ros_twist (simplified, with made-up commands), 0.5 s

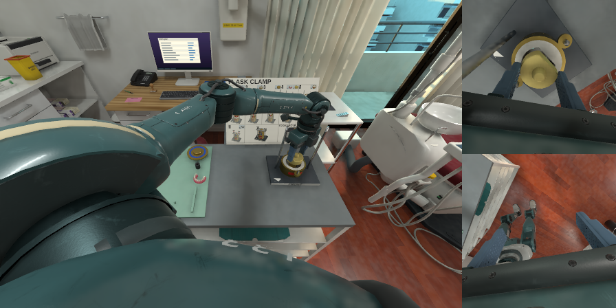R 373 -303 476, 0 0 -100, 0 -100 0, 110. L 591 169 93, 0 -1 -100, 96 -26 0, 56. Base. Head 42 45. Camera 90 55 546, 52 47 -71, 67 -74 0

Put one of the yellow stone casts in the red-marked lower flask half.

right_twist: {linear: {x: 0.000, y: 0.000, z: 0.000}, angular: {x: 0.00, y: 0.00, z: 0.00}}
right_gripper: {position: 0.110}
left_twist: {linear: {x: -0.002, y: 0.000, z: -0.025}, angular: {x: 0.00, y: 0.00, z: 0.00}}
left_gripper: {position: 0.050}
cmd_vel: {linear: {x: 0.000, y: 0.000}, angular: {z: 0.000}}
head: {pan: 0.00, tilt: 0.00}
